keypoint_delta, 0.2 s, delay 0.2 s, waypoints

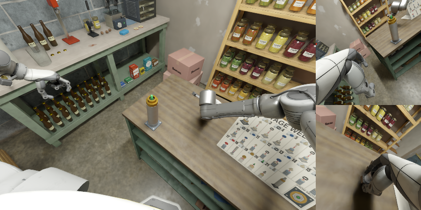R 327 688 523, 0 100 0, 85 0 53, 31, tips 15 26 134, 26 73 135, 7 74 135, -11 43 67. L -464 456 455, 5 100 -6, -73 0 -69, 37, tips 13 -14 128, 16 -88 129, 7 -47 80, -11 -43 71. Base. Camera 708, 0 76 65, 100 0 0

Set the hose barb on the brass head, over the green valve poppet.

R490460501516500503486500495t502523493i498488497m499488496r500501496 L500501500499499501500499499t500500500m500500499r500500499 B500500500
